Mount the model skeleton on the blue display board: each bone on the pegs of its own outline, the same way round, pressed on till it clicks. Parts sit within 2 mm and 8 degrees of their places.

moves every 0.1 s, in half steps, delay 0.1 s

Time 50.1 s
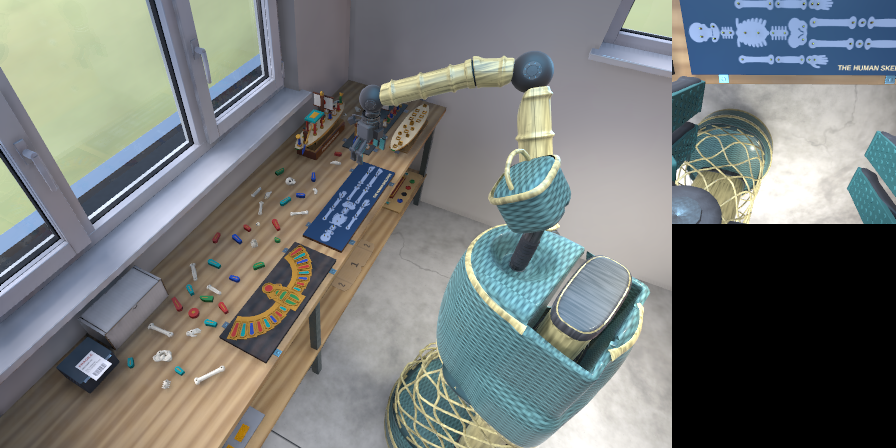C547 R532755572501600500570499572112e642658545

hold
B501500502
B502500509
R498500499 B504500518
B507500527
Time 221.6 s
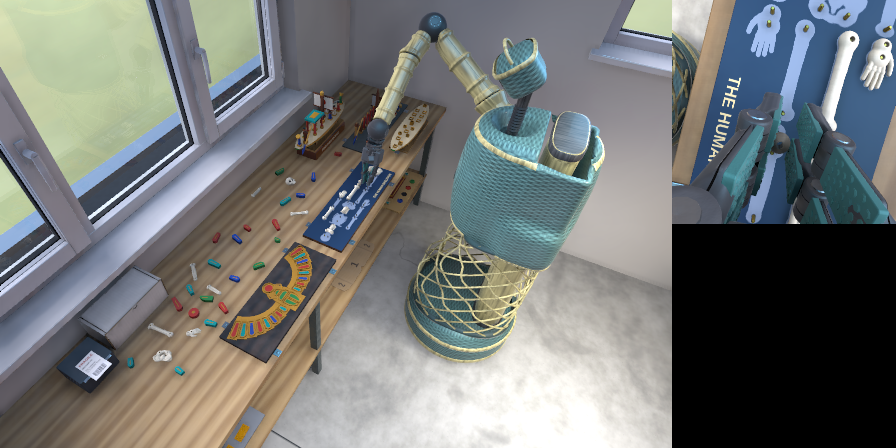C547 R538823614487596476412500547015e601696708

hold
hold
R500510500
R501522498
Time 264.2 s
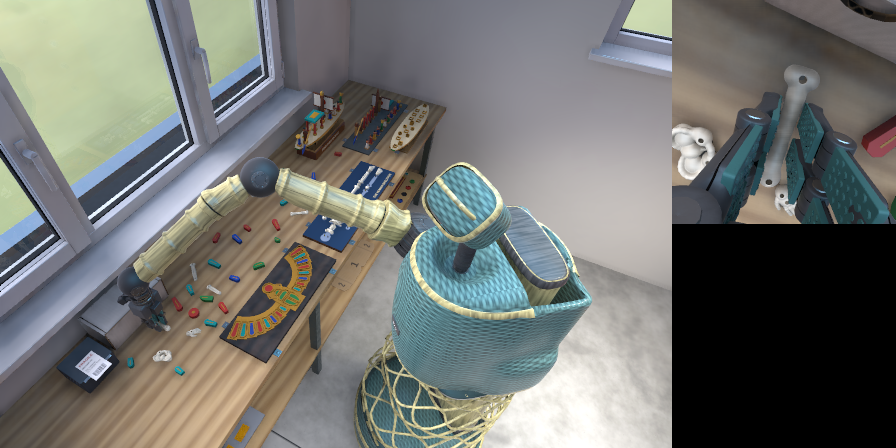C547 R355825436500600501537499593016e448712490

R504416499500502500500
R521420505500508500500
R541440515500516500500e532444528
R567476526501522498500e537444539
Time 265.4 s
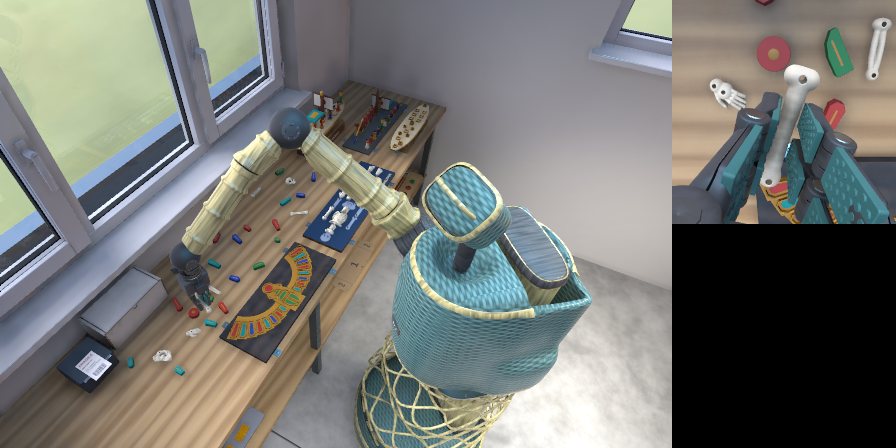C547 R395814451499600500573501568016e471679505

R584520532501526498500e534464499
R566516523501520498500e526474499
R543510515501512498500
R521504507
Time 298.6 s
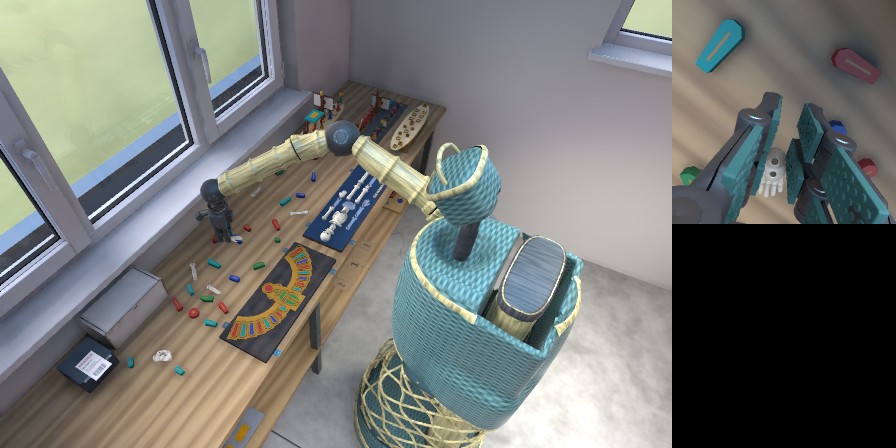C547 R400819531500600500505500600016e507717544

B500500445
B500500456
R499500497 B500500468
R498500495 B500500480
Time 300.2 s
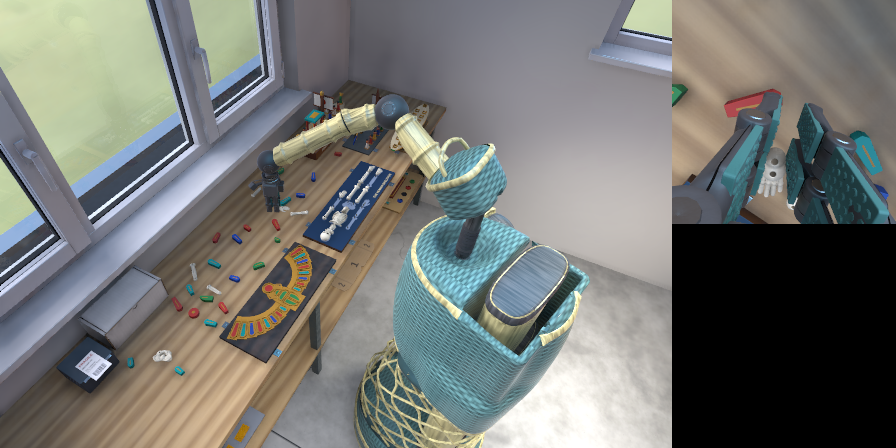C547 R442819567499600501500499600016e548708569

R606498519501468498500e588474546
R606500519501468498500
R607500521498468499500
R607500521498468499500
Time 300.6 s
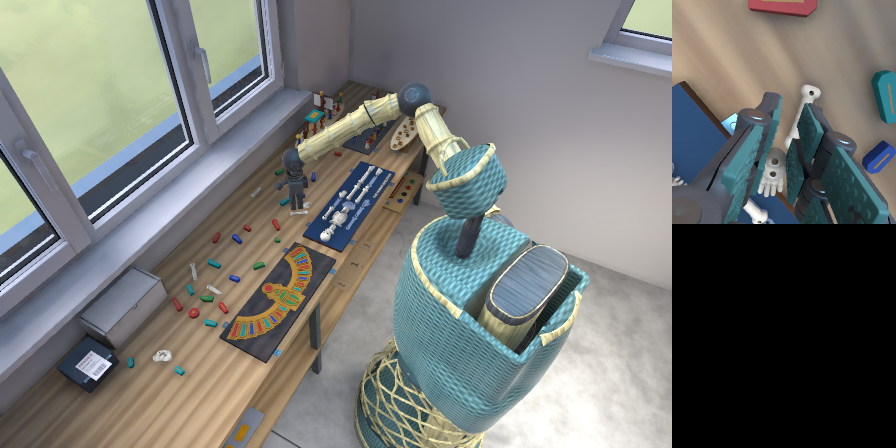C547 R465819571499600501477499597016e568702579

R608498519501468498500e595490536
R606500519501470498500e596496534
R604500518501470498500e598498529
R605500520501468498500e599500525
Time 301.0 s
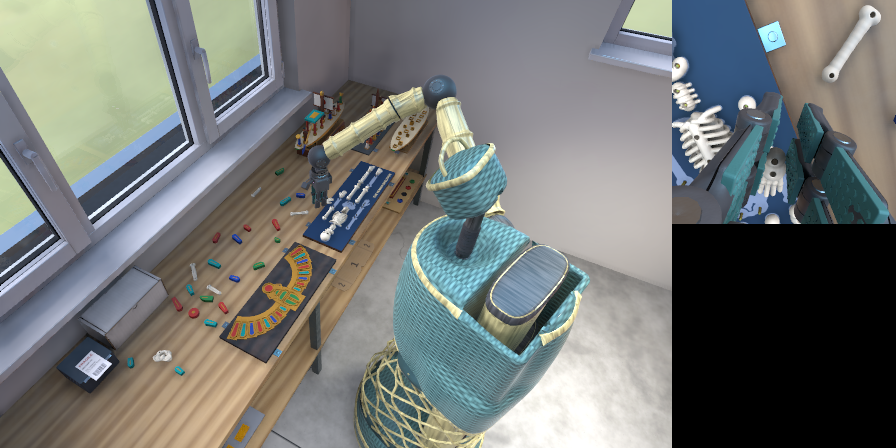C547 R489819575499600500455499589016e589699587

R601498519501468498500e600502523
R596498517499470497500e597506520
R589500517499474497500e590508515
R581502516501476498500e583510511
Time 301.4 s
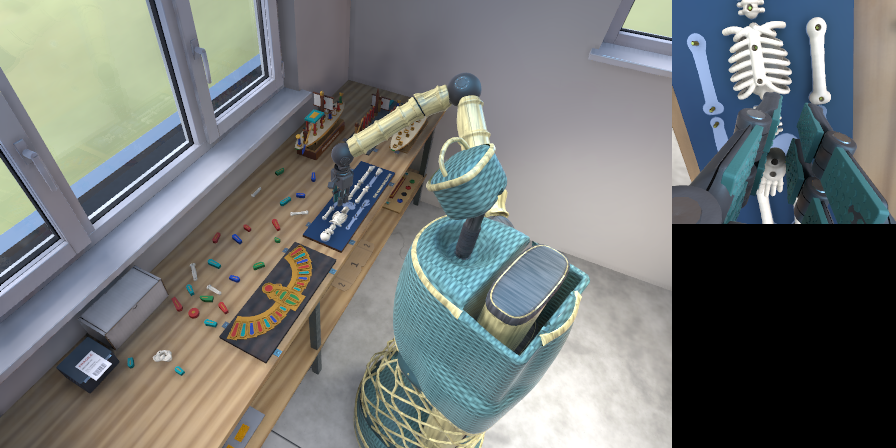C547 R510819579499600500435500576016e611700592

R572500513501478498500e574510507
R562506511501482498500e563512508
R550510509501484498500e550514507
R533520508501486498500e530514506
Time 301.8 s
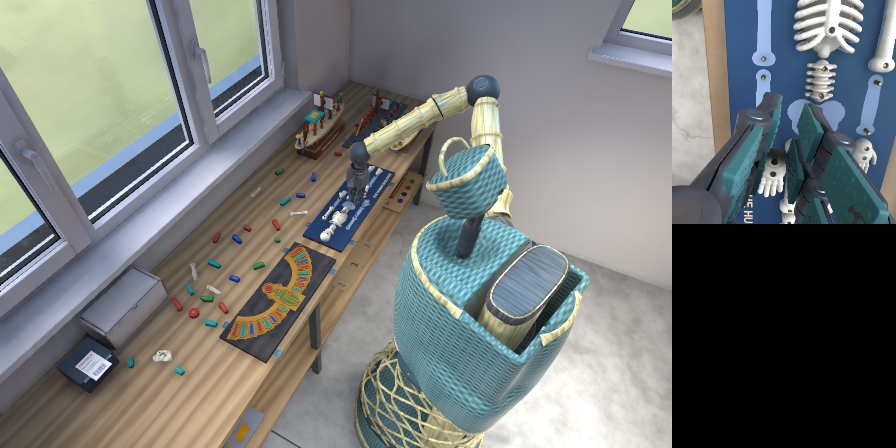C547 R525820582499600500424499565016e629702594

R520526505500490500500
R508522503500494500500
R503514499
R501508498
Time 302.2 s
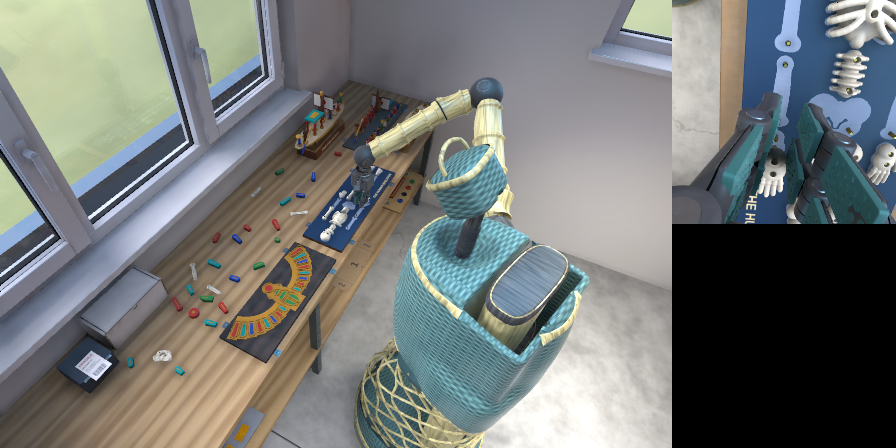C547 R529825582500600500420500560016e633705595

R498502499
hold
hold
R499508502
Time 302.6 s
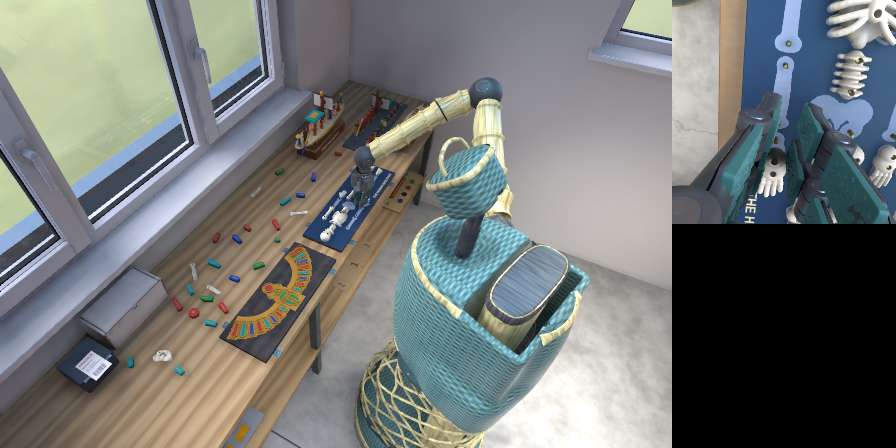C547 R529825582500600500420500560016e632705595

R499518504501502498500
R499520502
R500518500
R501514498
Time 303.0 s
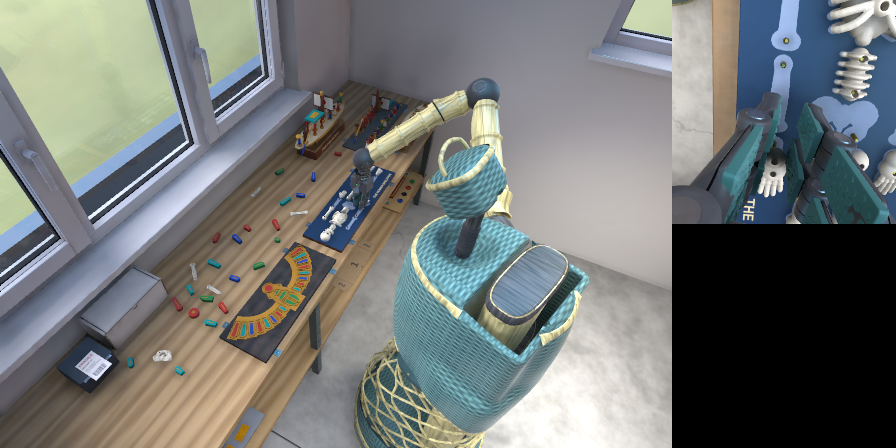C547 R529829583501600500421500561016e630706596

R500510500
R498508499
R498506499
R498508499
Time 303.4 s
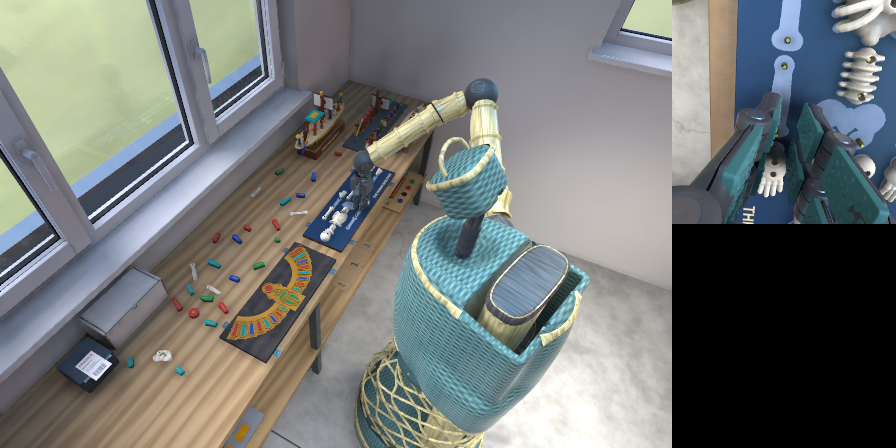C547 R529831583501600500421500561016e629707596

R498510499499500502500
Re505510504
hold
hold
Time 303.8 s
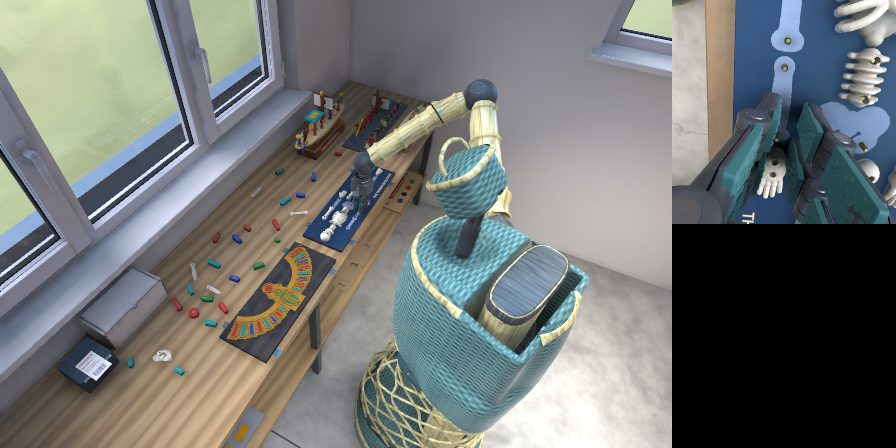C547 R529832583500600500421500561016e629708597

hold
R498498499500500500510
R498498499500500500505
hold
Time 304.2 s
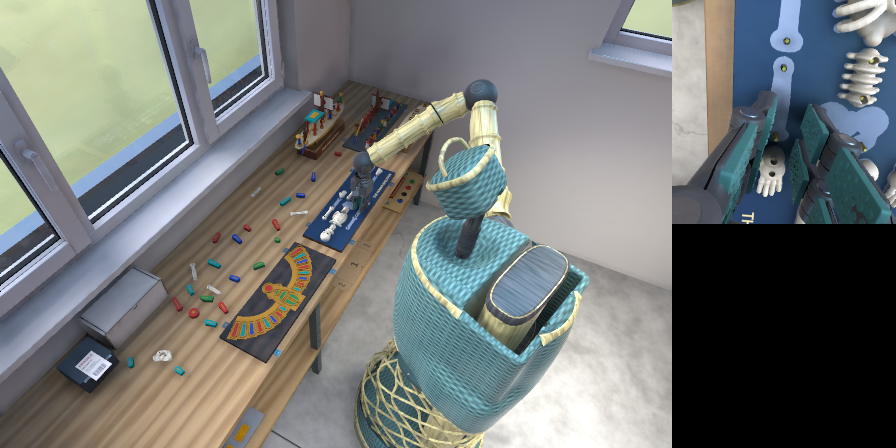C547 R529832583500600500421500561026e629708597

hold
R502500501
hold
R500488500
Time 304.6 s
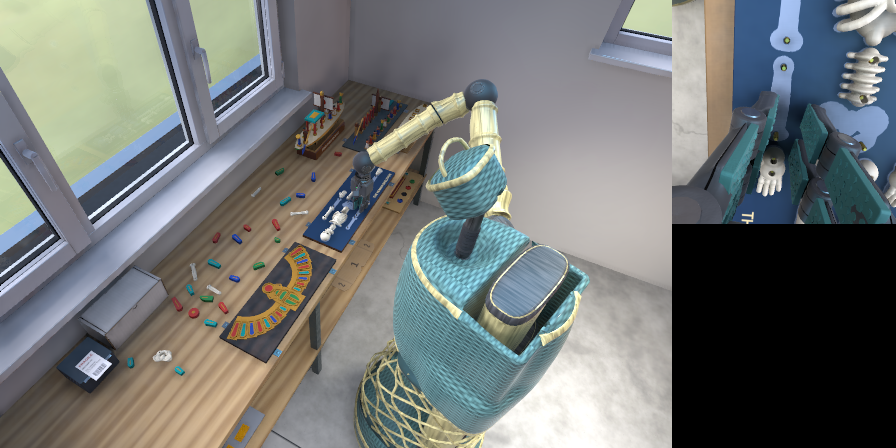C547 R529832583500600500421500561021e629708597

R498468499
R505464504
R515478512
R516494514e525506502
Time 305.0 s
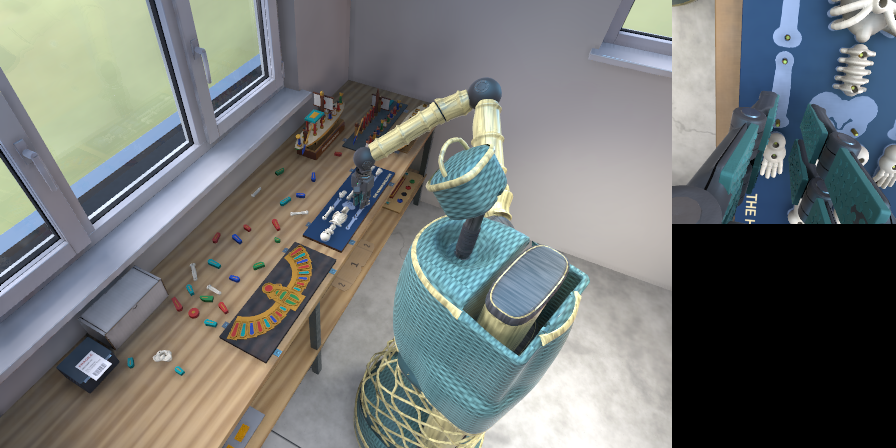C547 R530826584500600500421500561021e631706596

hold
hold
hold
R500500500502500501479
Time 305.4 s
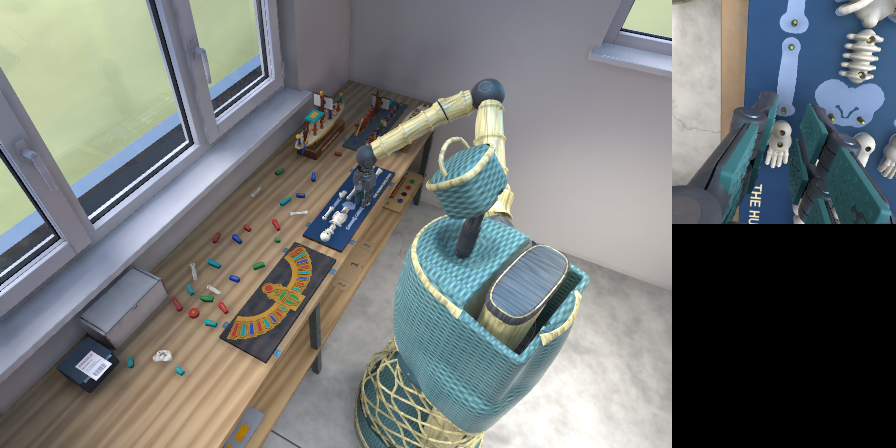C547 R532826585500600500421500561021e635707596

R502500501
R500500500500500500500
hold
hold
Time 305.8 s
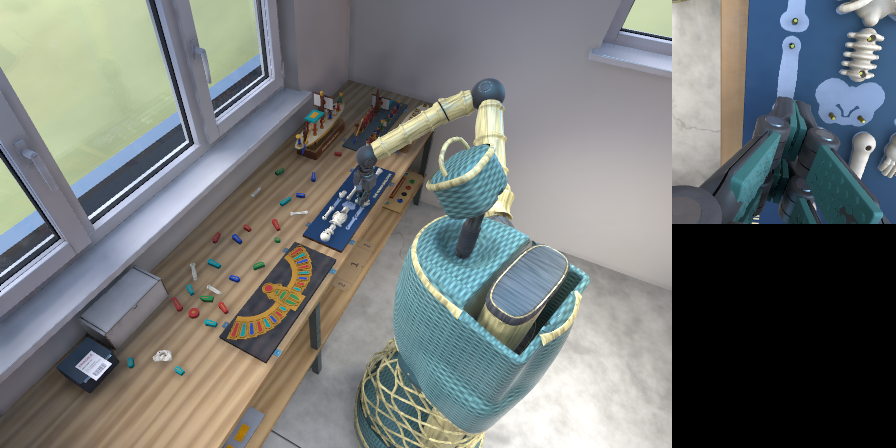C547 R532826585500600500421500561000e635707596

hold
R499506497
R499516497
R500526500
R500532500
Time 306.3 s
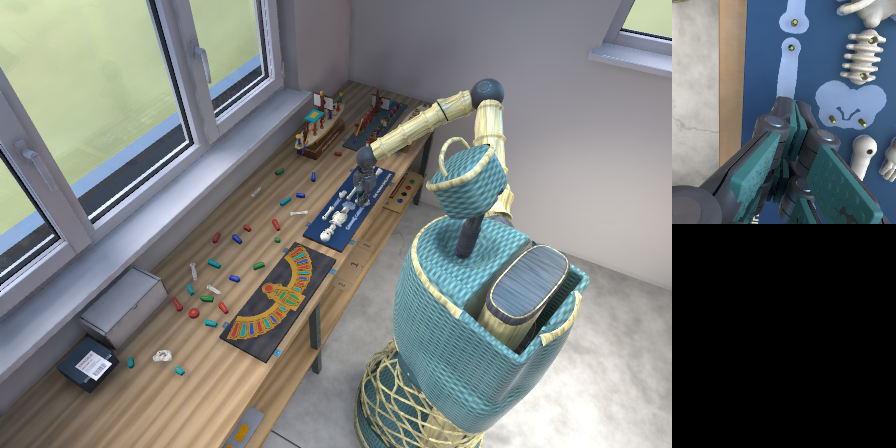C547 R532828585500600500421500561000e634707596

R500532500
R499538497e488520509
R500542500
R500542500
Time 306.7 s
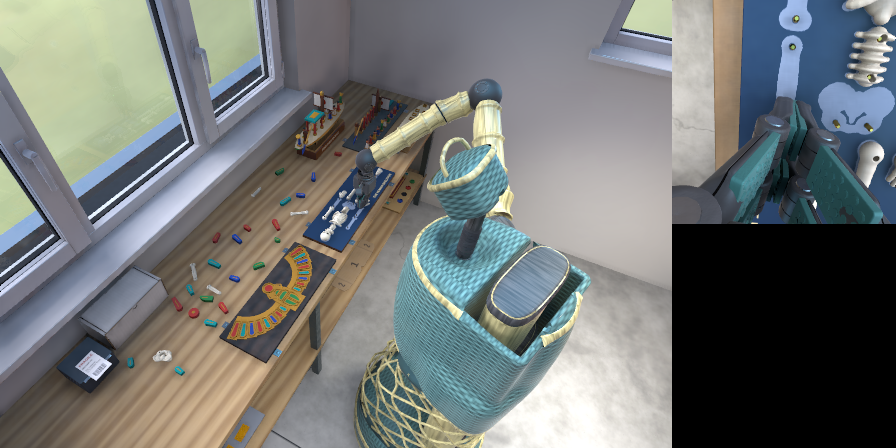C547 R532830585500600502421499561000e632708596

hold
hold
R500510500
R500482500
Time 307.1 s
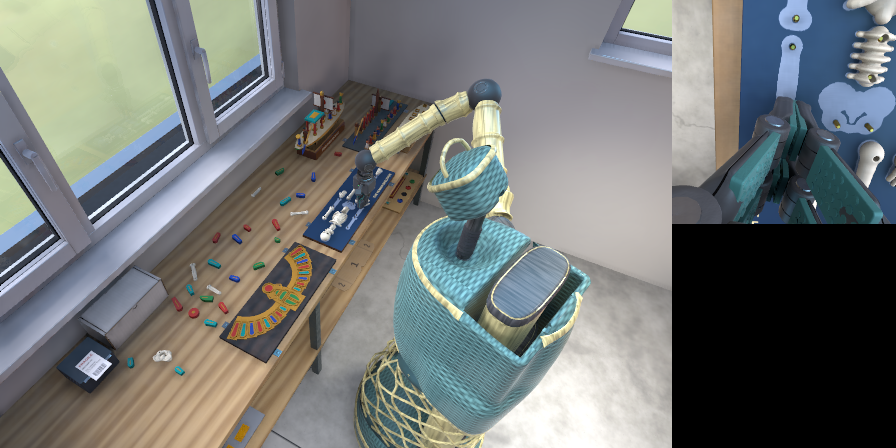C547 R532830585501600503421499561000e631707596

R501458498e527492495
R499444496500500500540
R501452498500500500540
R502468501500500500540
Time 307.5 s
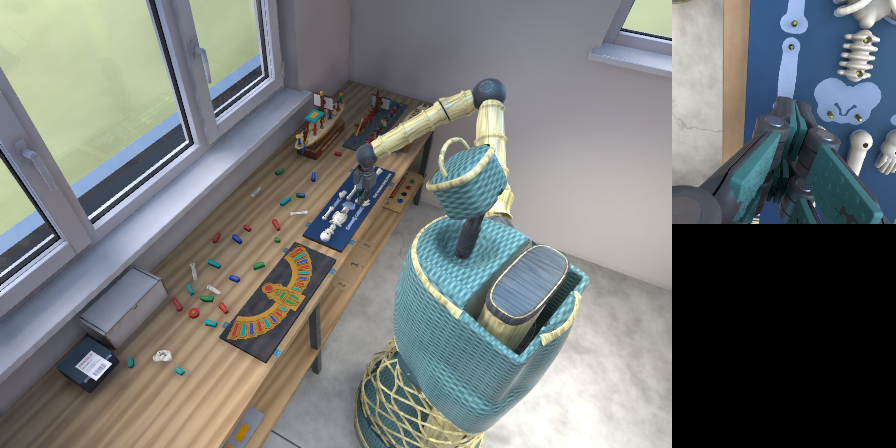C547 R532823585500600500421500561000e636706595

R502484501500500500540
R500494500500500500536
hold
R498500499
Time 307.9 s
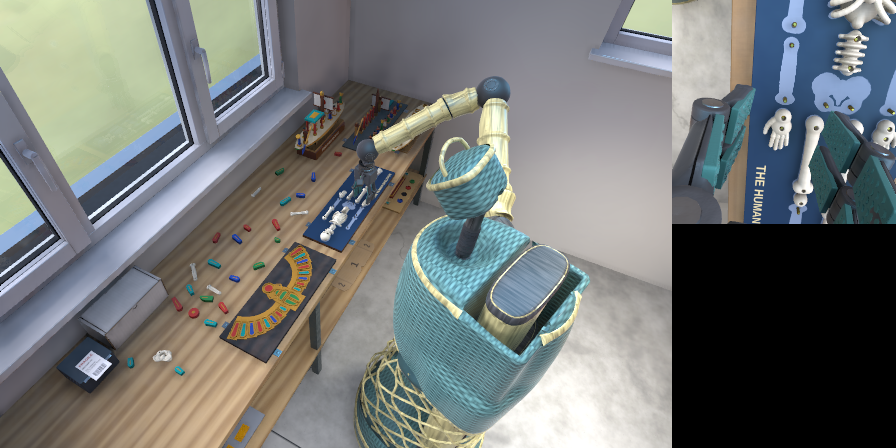C547 R532819585500600500421500561064e638704594

hold
hold
hold
R498500499
B500500504
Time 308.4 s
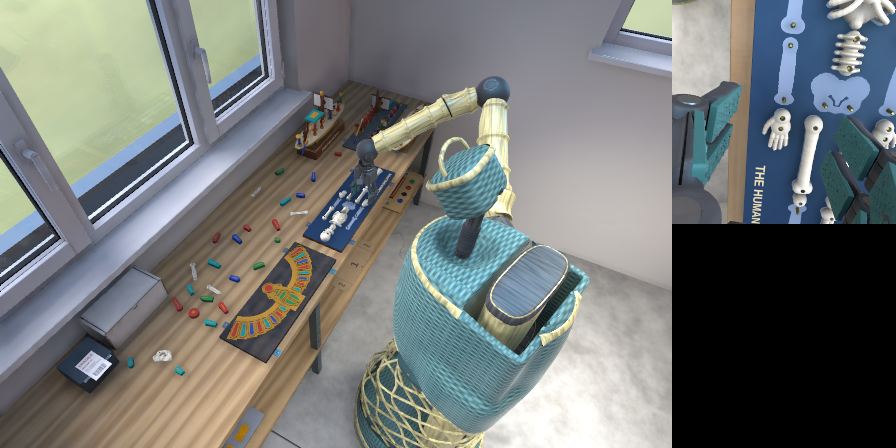C547 R532819585500600500421500561073e638704594

B500500511
B500500520
R497500497 B500500529
B500500537
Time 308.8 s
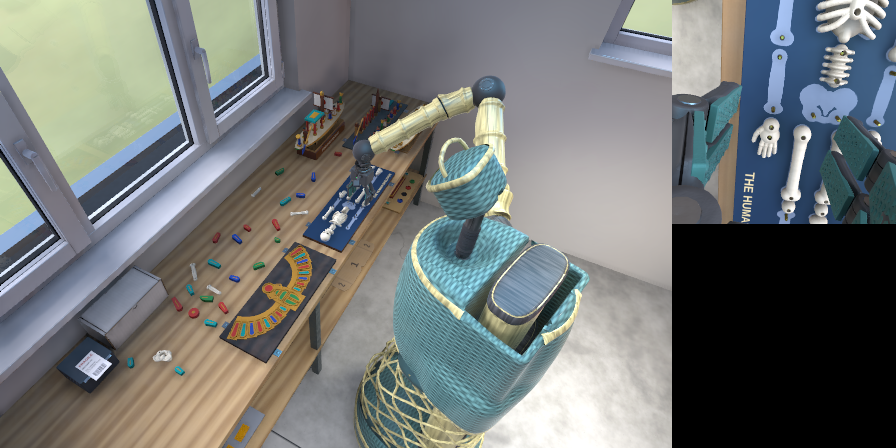C547 R527819583500600500419500559073e632704595

B500500544
R498500499 B500500550
B500500557
R499500497500498500500 B500500564
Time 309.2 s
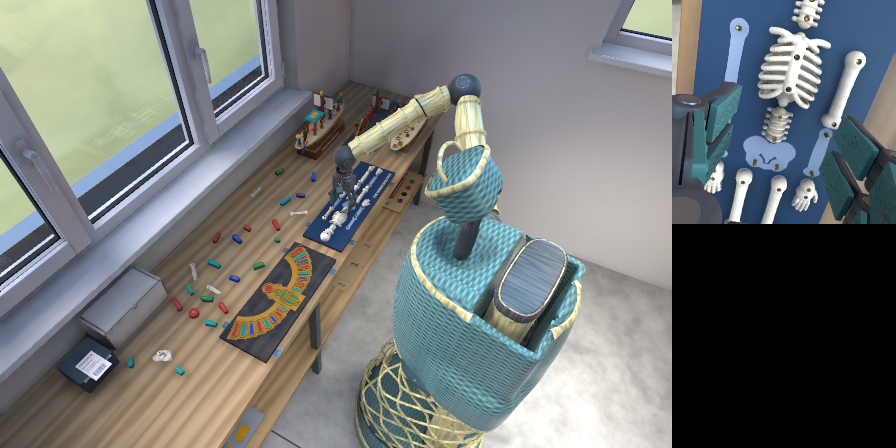C547 R507819573500600500412500548073e610703598

B500500569
R499500497 B500500573
B500500576
B500500579
